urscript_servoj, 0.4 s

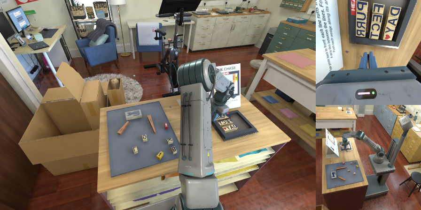R joints 14 49 -39 91 35 54 13, 490 -362 75, -1 0 -100, -98 -19 1, 5. Torso joints 561. Base. Camera 4 126 720, 72 -21 -67, -29 -96 0
servoj([0.2497, 0.8469, -0.6828, 1.5877, 0.6185, 0.9441, 0.2317])
rq_move(243)
set_torso([0.561])
set_base([0.000, 0.000, 0.0000])

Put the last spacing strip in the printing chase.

servoj([0.4767, 0.9934, -0.7114, 1.3129, 0.6667, 1.0865, 0.2875])
rq_move(255)
set_torso([0.560])
set_base([0.000, 0.000, 0.0003])
